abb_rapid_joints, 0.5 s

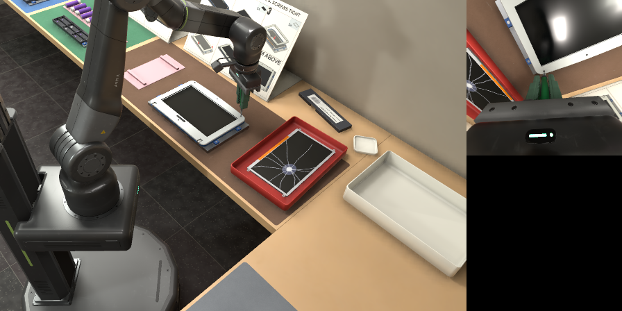R joints -37 31 84 0 65 -167, 481 238 82, -1 0 -100, -40 92 0, 17. Torso joints 348. Base. Camera 370 -765 900, 7 69 -72, 100 -4 5
MoveAbsJ [-37.0,30.6,84.4,0.4,65.3,-166.9], vmax, fine, tool0;
g_MoveTo 17.0;
Set_torso [348.4];
Set_base [0.0,0.0,0.0];

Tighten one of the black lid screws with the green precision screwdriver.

MoveAbsJ [-36.8,30.8,84.9,0.9,64.3,-110.6], vmax, fine, tool0;
g_MoveTo 0.0;
